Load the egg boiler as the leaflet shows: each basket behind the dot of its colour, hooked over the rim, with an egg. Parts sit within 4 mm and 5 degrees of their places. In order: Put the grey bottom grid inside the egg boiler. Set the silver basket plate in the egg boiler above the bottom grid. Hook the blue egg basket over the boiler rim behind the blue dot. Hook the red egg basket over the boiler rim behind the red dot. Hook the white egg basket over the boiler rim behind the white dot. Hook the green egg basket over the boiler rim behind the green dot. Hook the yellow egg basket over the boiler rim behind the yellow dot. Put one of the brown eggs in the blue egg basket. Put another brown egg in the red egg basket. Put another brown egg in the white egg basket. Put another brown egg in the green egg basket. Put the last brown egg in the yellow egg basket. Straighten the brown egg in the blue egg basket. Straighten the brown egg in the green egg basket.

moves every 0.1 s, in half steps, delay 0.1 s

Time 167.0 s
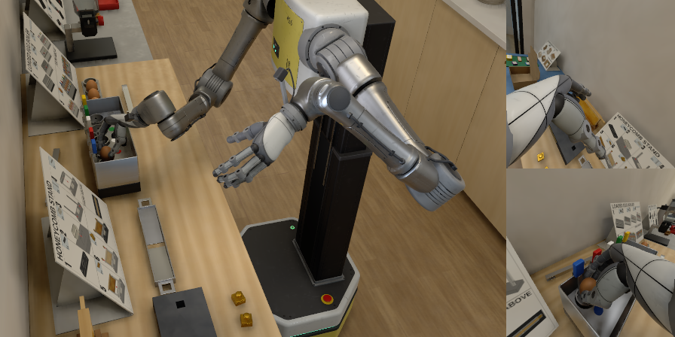C540 R406778590463587468429495570028t515528634i525569635m507575635r489547560e483765661 L496694486418556513513495599104t509510633i525388635m506387635r489387631e613710491

R498512500t498512497
R498522500t498512497
R498526500t498512497
R498524500t498512497
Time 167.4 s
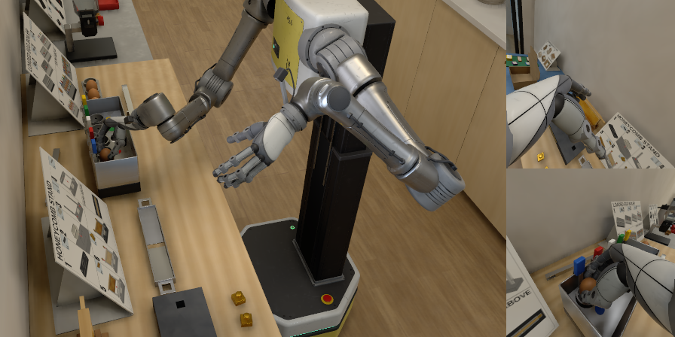C540 R405783590463587468429495570028t515528634i525569635m507575635r489547560e484765661 L496694486418556513513495599104t509510633i525388635m506387635r489387631e613710491

R500518502t498512497
R500512502t498512497
R500506502t498512497
Rt498512497
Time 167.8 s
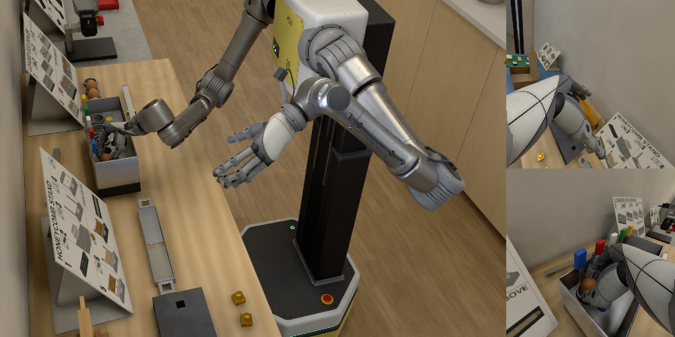C540 R405786590463587468429495570028t515528634i525569635m507575635r489547560e485766661 L496694486418556513513495599104t509510633i525388635m506387635r489387631e613710491

Rt498512497
Rt497512497
Rt497512497
Rt497512497
R503500504t499506499i500497499m500496499
Rt500501500i500499500m500499500
Rt500499500i500501500m500501500
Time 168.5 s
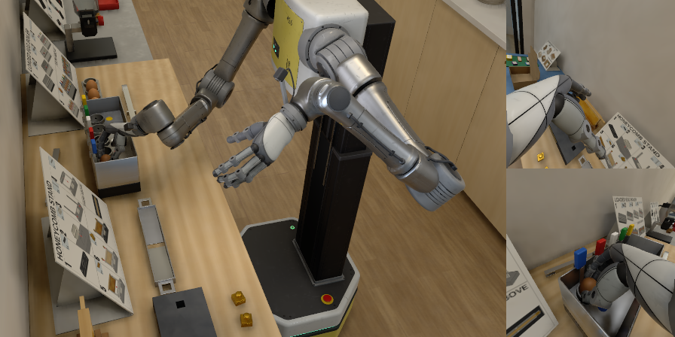C540 R405786590463587468429495570028t515528634i526569635m507575635r489547560e485766661 L496694486418556513513495599104t509510633i525388635m506387635r489387631e613710491

R500498502
Rt500499500i500502500m500502500
Rt500499500i500502500m500502500
Rt499495500i500506500m500505500
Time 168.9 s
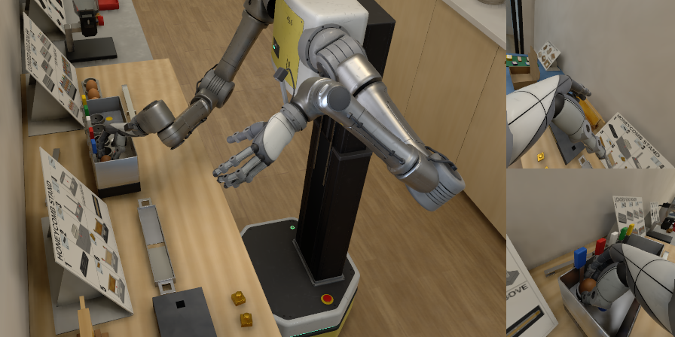C540 R405786590463587468429495570031t515527634i526571635m507577635r489547560e485766661 L496694486418556513513495599104t509510633i525388635m506387635r489387631e613710491

Rt499492500i500511500m500508500r500498505
R503492504t499492500i500511500m500507500r500497507
R505478505m500503500r500497507
R509458506r500499506e491494496
